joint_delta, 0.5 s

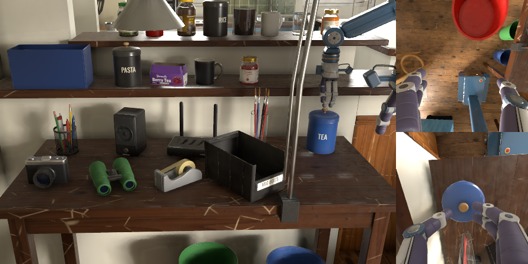R joints 144 50 76 -44 -63 -102, 520 -554 191, -1 0 -100, 1 100 0, 36, tips 0 -27 145, 12 26 146, -12 26 146. L joints 135 0 52 0 -82 90, 662 225 360, 0 0 -100, 0 -100 0, 126, tips 0 75 145, 12 -74 147, -12 -74 147. Torso joints 665. Camera 1039 875 642, -3 -93 -37, -100 3 0

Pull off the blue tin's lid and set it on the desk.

R466501502507536497485t500509501i500492501m500492501 L499500499500499500500
